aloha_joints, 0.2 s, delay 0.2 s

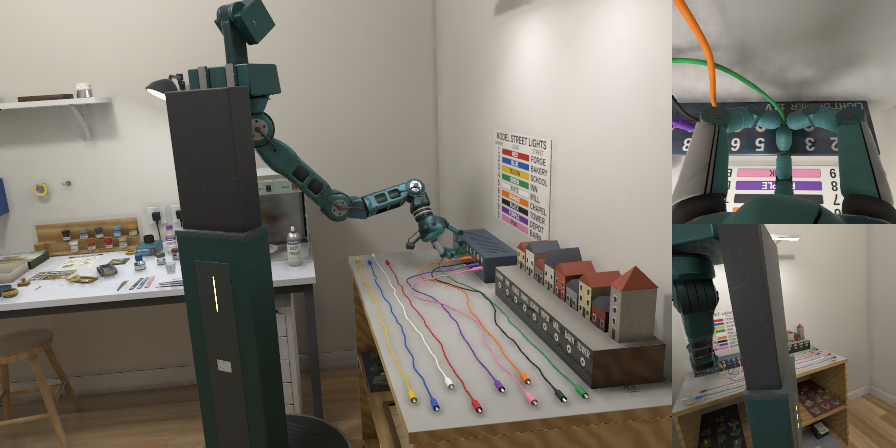R joints 48 36 65 -37 -93 -39, 416 -496 38, 31 -55 -78, 95 8 32, 8, tips 0 -13 136, 11 6 135, -10 6 135. Torso joints 666. Base. Camera -1257 -938 572, 86 45 -24, 44 -89 -7
[0.831, 0.627, 1.137, -0.637, -1.627, -0.688, 0.06, 0.000, -0.013, 0.136, 0.011, 0.006, 0.135, -0.010, 0.006, 0.135, 0.666, 0.000, 0.000, 0.000]

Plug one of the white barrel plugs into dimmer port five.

[0.830, 0.622, 1.161, -0.638, -1.643, -0.700, 0.10, 0.000, -0.016, 0.136, 0.014, 0.008, 0.136, -0.014, 0.007, 0.137, 0.666, 0.000, 0.000, 0.000]
